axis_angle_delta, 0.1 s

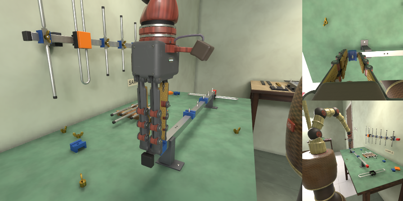R 539 389 92, 0 0 -100, -11 -99 0, 34. Base. Camera 428 668 246, 39 -88 -26, -92 -40 0

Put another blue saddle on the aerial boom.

position: 0.1 0.0 0.7; rotation: 0.57 -0.82 -0.01 0.3; gripper: 4.2
base: 0.0 0.0 0.0
